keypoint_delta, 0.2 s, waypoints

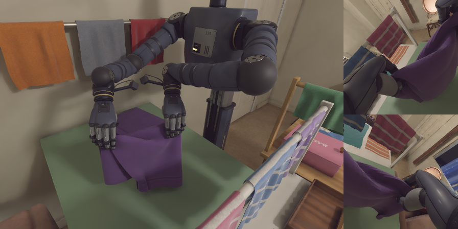R -185 391 447, -1 98 -18, 27 -17 -95, 5, tips 14 41 122, 19 63 126, 4 61 126, -12 54 122, -28 56 109. L -2 391 507, -2 99 -17, -9 16 98, 2, tips 16 -43 122, 16 -61 126, 4 -59 124, -12 -55 122, -27 -56 109. Base. Camera 1441, 1 53 85, 100 -3 0

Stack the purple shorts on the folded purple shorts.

R505497504501498494498500504t506530484i501478491m501487494r500501500l500500500 L505497504499500495498501504t503472484i504523491m501507497r500500500l500500500 B454500500
